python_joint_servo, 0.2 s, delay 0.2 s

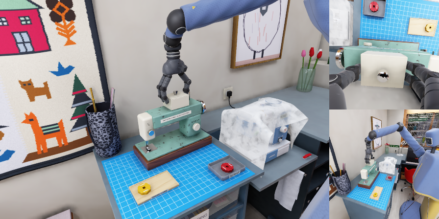R joints 138 1 -126 85 -60 52 77, 775 117 1118, -2 1 -100, -8 100 1, 95, tips 0 -61 176, 15 56 178, -15 56 178. Torso joints 537. Camera -26 539 1447, 84 -38 -40, -44 -90 -7
arm.servo_j([2.408, 0.019, -2.194, 1.475, -1.050, 0.903, 1.344])
arm.gripper.move(0.095)
arm.move_thumb(0.000, -0.061, 0.176)
arm.move_index(0.015, 0.056, 0.178)
arm.move_middle(-0.015, 0.056, 0.178)
torso.move(0.537)

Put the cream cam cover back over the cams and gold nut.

arm.servo_j([2.408, 0.017, -2.196, 1.479, -1.052, 0.891, 1.347])
arm.gripper.move(0.080)
arm.move_thumb(0.000, -0.044, 0.176)
arm.move_index(0.015, 0.043, 0.177)
arm.move_middle(-0.015, 0.042, 0.177)
